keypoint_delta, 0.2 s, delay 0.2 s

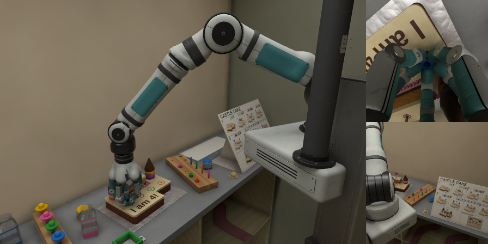R -193 526 763, 0 100 0, -82 -1 57, 13, tips 0 -15 146, 14 -4 146, 9 12 145, -8 12 146, -15 -5 144. Camera 1441, 0 31 95, 100 1 0

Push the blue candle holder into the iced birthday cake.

R500500500509499494491499506t500495500i504499500m503505501r497504500l496499500
